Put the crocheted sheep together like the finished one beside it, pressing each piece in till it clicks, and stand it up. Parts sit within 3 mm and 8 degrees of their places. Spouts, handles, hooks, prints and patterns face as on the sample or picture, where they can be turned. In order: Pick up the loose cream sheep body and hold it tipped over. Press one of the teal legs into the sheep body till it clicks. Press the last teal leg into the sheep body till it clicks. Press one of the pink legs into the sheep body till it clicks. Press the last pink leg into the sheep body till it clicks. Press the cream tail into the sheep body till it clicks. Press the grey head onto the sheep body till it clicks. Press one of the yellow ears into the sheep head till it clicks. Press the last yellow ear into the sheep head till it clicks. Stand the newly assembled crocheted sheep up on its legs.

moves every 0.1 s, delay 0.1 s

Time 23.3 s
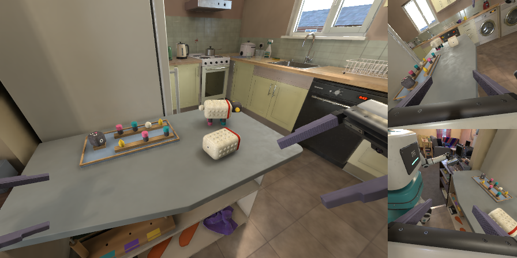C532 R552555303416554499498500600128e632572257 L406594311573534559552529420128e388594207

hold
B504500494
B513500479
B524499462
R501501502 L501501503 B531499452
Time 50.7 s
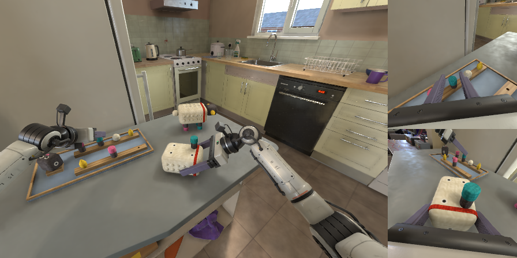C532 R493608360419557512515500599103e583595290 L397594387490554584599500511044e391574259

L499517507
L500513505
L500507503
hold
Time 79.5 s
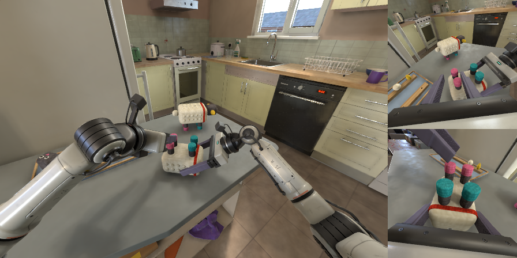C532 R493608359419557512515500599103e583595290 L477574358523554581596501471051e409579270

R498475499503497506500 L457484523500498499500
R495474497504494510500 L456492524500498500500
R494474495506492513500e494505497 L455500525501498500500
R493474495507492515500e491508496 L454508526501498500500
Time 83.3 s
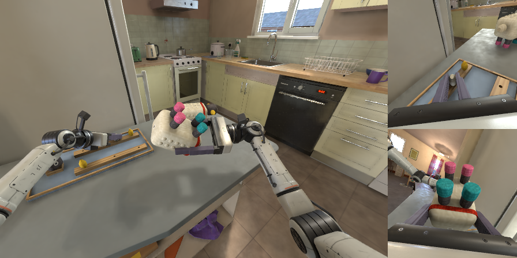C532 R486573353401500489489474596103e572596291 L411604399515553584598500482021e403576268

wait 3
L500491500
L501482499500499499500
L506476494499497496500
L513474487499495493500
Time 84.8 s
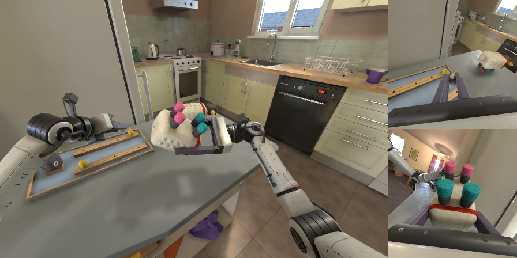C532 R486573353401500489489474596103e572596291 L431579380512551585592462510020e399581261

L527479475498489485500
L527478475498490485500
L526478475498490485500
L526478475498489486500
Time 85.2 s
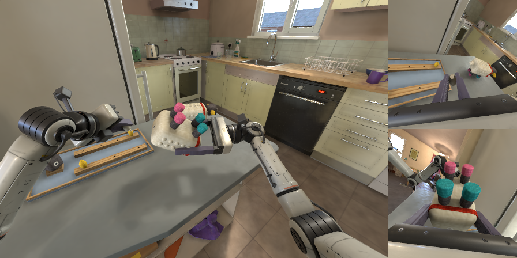C532 R486573353401500489489474596103e572596291 L442570368509550586578443525020e405585263

L526479475498489486500e509491514
L526479475498490485500e498480514
L524480476498490486500e497476515
L522481478498491487500e501477515
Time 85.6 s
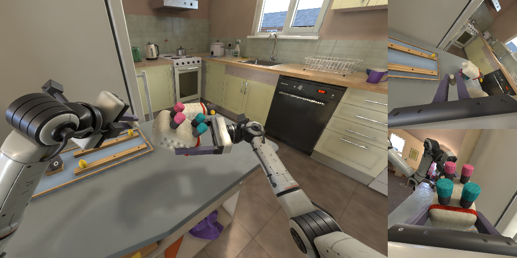C532 R486573353401500489489474596103e572596291 L454560357506550586559428538020e409581269

L517487484499494490500e503482511
L511492491499497494500e502489507
L505496496499498497500e499492504
L502498498e496492502
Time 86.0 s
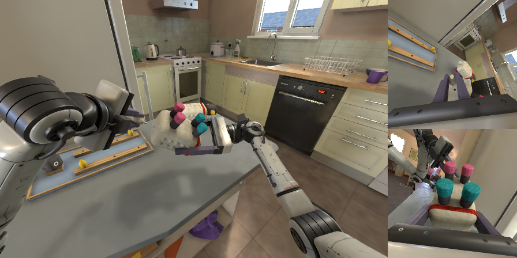C532 R486573353401500489489474596103e572596291 L461554350505551586543421544020e410574274

L501499499e494494500
Le493494499
hold
Le494495499
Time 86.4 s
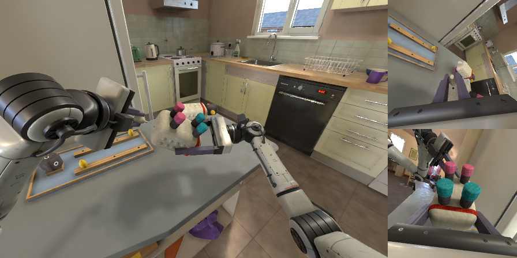C532 R486573353401500489489474596103e572596291 L462553349505551586542421545020e408571274

hold
L500500500
hold
hold
L505504499500500499500e496496499
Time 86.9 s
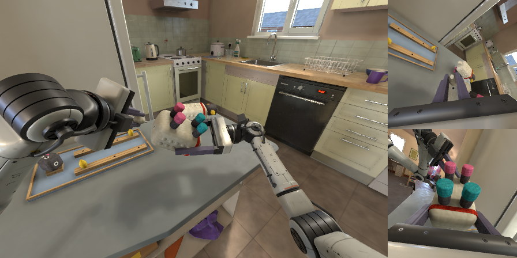C532 R486573353401500489489474596103e572596291 L462553349505551586542421545020e406569274

L509509499e494493499
L510509500e495494500
L509507502e500495502
L508505503e500495502
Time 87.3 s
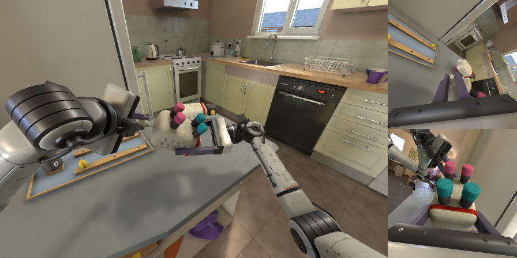C532 R486573353401500489489474596103e572596291 L465556349505551586542421545020e405567274

L508505502e500495502
L508505502e500495502
L509506502e501496502
L510507502e501496502
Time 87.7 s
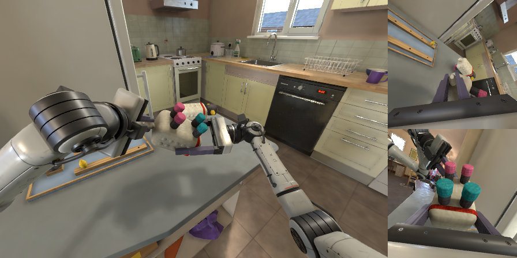C532 R487573353401500489489474596103e572596291 L468558350504551586541421545020e405565275

L512507502e502496503
L510506501e501498502
hold
hold
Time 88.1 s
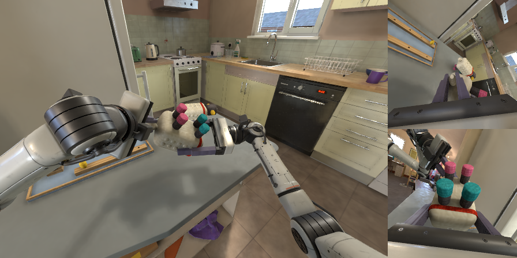C532 R488574354401500489490475596103e572596291 L470559351504551586541421545021e405563275

hold
L501501498
L496497497
L495497497
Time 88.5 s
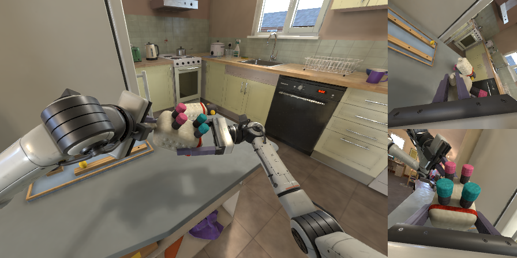C532 R487574354401500489490475596103e572596291 L469559351504551586541421545020e404563275

L497498498
L499499499
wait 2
L499499499500501500529
hold
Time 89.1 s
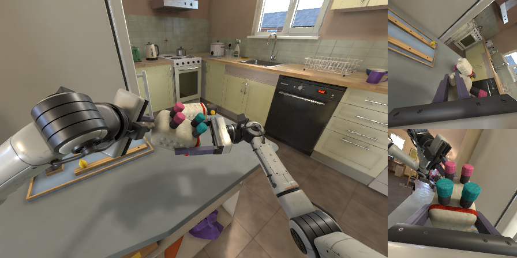C532 R486573353401500489490474596103e572596291 L468558350504551586541421545020e403562274

hold
hold
L500500500
hold
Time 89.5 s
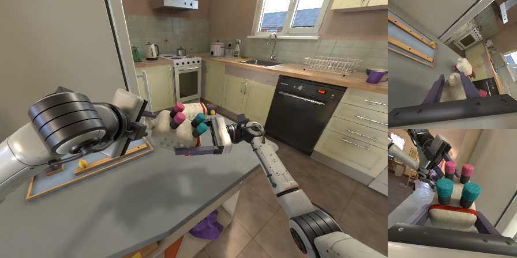C532 R486573353401500489489474596103e572596291 L468558350505551586542421545049e402562274

hold
hold
R500499499504499501500 L496495494500500500540
R499497498508499502500 L491490487500501499540
R498495497512499502500 L485491485499505496540
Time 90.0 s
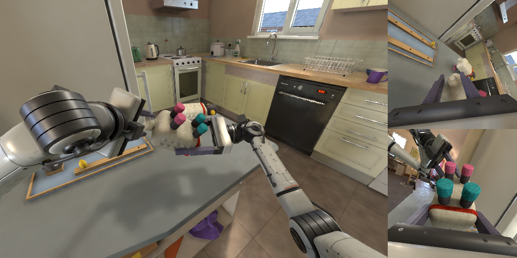C532 R486573353401500488489470595103e571596291 L467557348505551586542421544049e402562274

R497494496516499502500 L481496486498508492540
R496494496518499503500 L480501489499511489540
R496494496518498503500 L481504492499513488540
R497494496518498503500 L485505493499514488540
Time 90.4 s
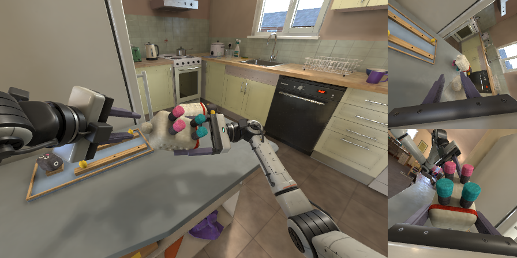C532 R485571351401499487489448584103e570596292 L459556343524550583537416540050e390565262

R498494496518499502500 L490504493499514488540
R498495496518499502500e494500500 L496504494498514488540
R497495496518498503500 L500504495498514487528
R497494496518498503500 L503505496499513487500
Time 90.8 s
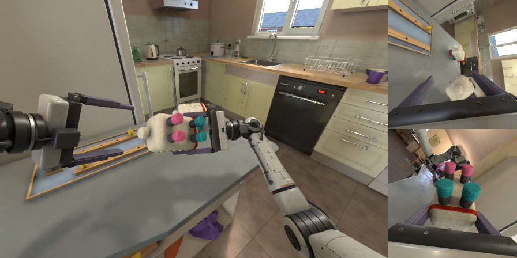C532 R484568350401499484490426566103e569595292 L455557340550545574529411535128e381570246

R497495495518498503500 L504505496499513488500
R497495495517498503500 L505504496498514488500
R497495497515499503500 L506503495498514487500
R498496498512499502500 L506503495499514487500
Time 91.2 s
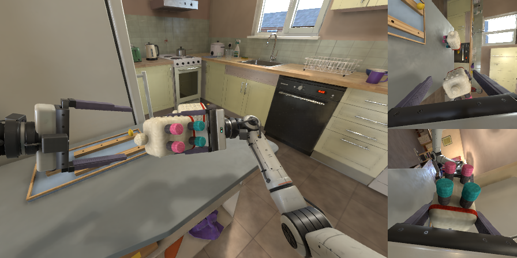C532 R483566348402499481492410544103e567595293 L456559338571535561518407532128e381575240

R499497498508499501500 L508503495499514488500
R500499499504500500500 L512503496499514488500
L517503497499514488500
L522503498498513488500
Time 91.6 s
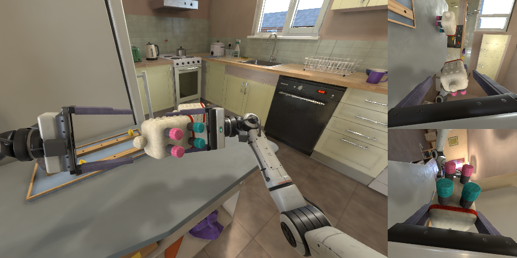C532 R482565347402500480493406533103e567594294 L461561336588520543507405531128e386582242

L527503499498513488500
L530503500499512489500
L532502502499510491500
R500499500 L534501504499507494500
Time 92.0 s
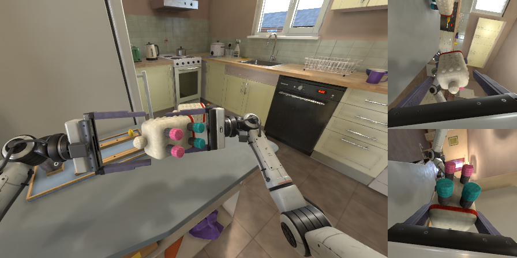C532 R482565347402500480493406534103e567594293 L473562336597504525496406533128e396589250

L535500505500504497500
L529500505500501499500
L520500504
L511500502
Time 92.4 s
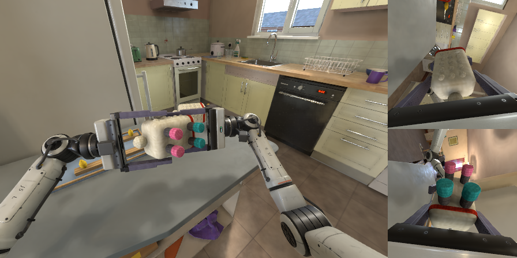C532 R482565347402500480493406534103e566594294 L486562338598500520493406533128e405591257

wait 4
L500500500500500500460
L500500500500500500460
L500500500500500500460
hold
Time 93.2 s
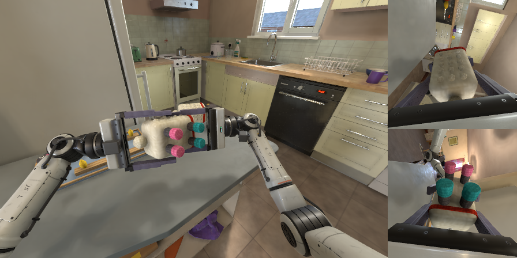C532 R482565347402500480493406534103e567594294 L488562339598500520493406533128e406591258

hold
L500500500500500500460
L500501499500500500490
L500501499500500500490
L500501499500500500490
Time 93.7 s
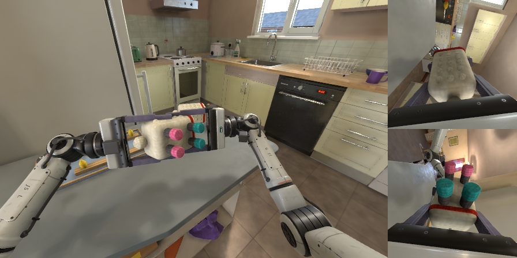C532 R482565347402500480493406533103e567594294 L488562339598500520493406533103e406591258

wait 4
R500499501500500501522
hold
R500499500 L500501499
hold
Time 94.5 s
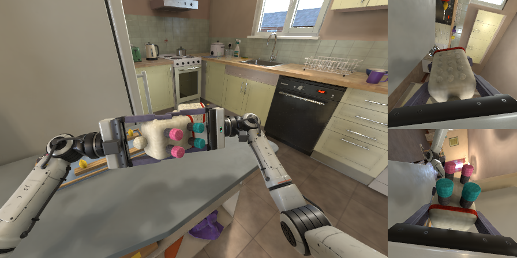C532 R482565347402500480493406533103e566594294 L488562339598500521493406533103e406591258

hold
hold
hold
hold
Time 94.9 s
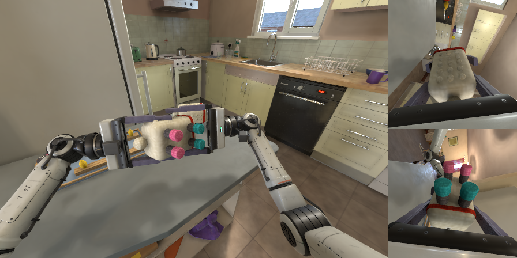C532 R482565347402500480493406533125e566594294 L488562339598500520493406533103e406591258

hold
B500500501
B500500507
B501500519
L499500500 B502500532
B503500545
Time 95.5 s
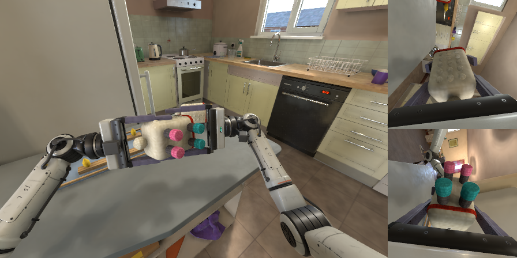C532 R482565347402500480494406533125e566594294 L488562339598500520493406533103e405591258

R499500500 L498500500 B503500555
R498500500 B504500563
B504500569
B504501573
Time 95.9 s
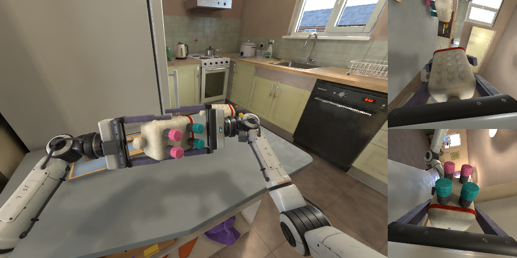C532 R482565347402500480493406533125e566594294 L488562339598500520493406533103e405591258

B505501573
B505500571
B504500567
B503500561
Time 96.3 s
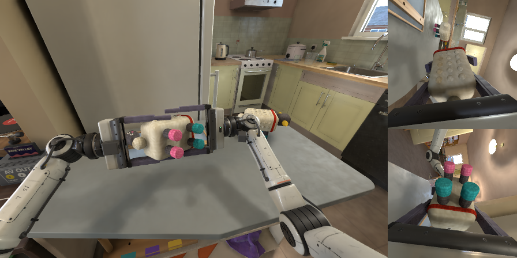C532 R482565347402500480493406533125e566594294 L488562339598500520493406533103e406591257

B503500551
B502500540
R502500500 B502500528
B501500515
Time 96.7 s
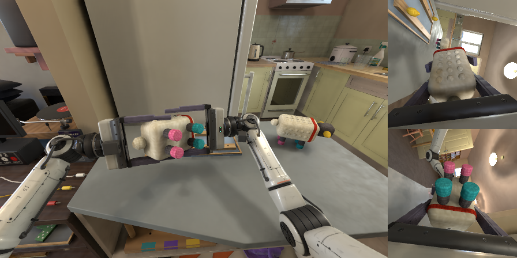C532 R482565347402500480493406533125e566594294 L488562339598500520493406533103e406591257

R502500500 L502500500
hold
hold
hold
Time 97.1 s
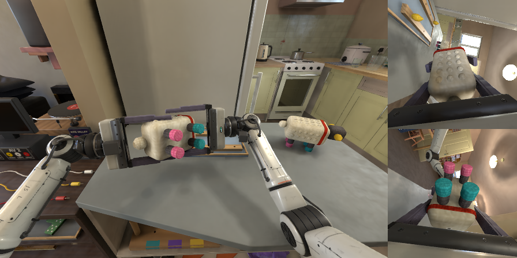C532 R482565347402500480493406533125e566594294 L488562339598500520493406533103e406591258

hold
R511500502
R523500505
R535500508
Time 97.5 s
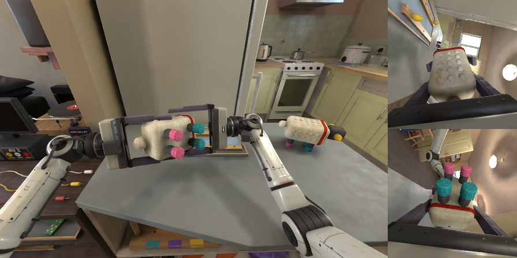C532 R486565348402500480493406533125e568594294 L488562339598500520493406533103e406591258

R541500510499501500500 L499500500
R533502512496503499500 L491500498
R518504515492506499500 L480502497
R501506517489509499500 L469510499500498500500
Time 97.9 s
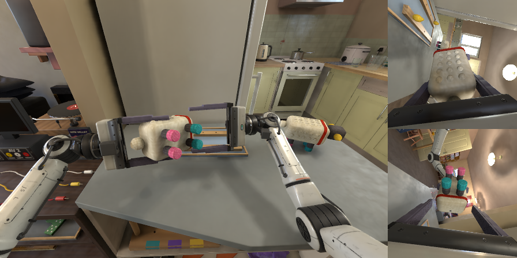C532 R500566353401500484494408538125e575592294 L485562338598500520493406533103e405591257

R491507519486511498500 L464519501500497500500
R487507520485512498500 L465525504500496500500
R486508520486512498500 L468528506500496500500
R487509519486512498500e493507494 L476523506500497500500
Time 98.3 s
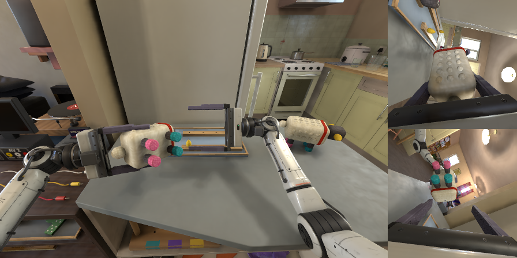C532 R497569361400501500499418557125e576594292 L470571339597500525492406533103e400592251

R488508520485513498500 L484516504501498500500
R488508520485513498500 L493508503509498503500
R488509519486512498500 L498503501518499505500
R488509519486512498500 L501500500529500508500
